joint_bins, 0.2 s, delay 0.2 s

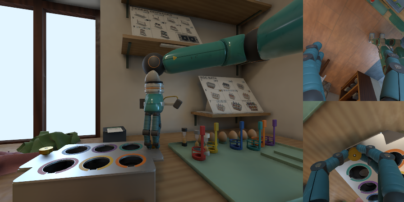R joints 91 93 -74 115 -82 81 104, 428 -349 107, -1 -1 -100, -48 88 0, 18, tips 0 -18 145, 12 14 145, -12 20 146. L joints 124 136 -86 127 -69 105 -71, 245 470 242, 0 0 -100, 0 -100 0, 126, tips 0 75 145, 12 -74 147, -12 -74 147. Torso joints 440. Base. Head -46 0. Camera 167 -65 232, 70 -72 0, -72 -70 0

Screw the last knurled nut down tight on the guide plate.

128 128 128 128 128 128 128 33 128 115 132 128 133 130 128 140 132 128 128 128 128 128 128 128 255 128 128 128 128 128 128 128 128 128 128 128 128 128 128 128
